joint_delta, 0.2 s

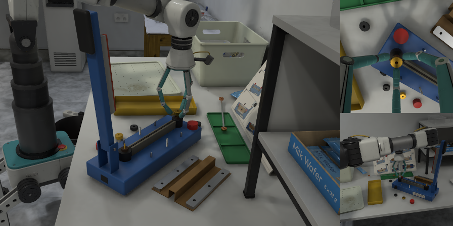R joints 84 103 -99 112 84 -72 163, 333 -631 799, 0 0 -100, -89 -45 0, 30, tips 0 -22 199, 18 11 200, -19 11 200. Torso joints 314. Base. Camera -184 -1440 1282, 46 76 -45, 87 -50 4

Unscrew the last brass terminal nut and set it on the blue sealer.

R500500500498501500509499t500501500i500500500m500499500 B500500500
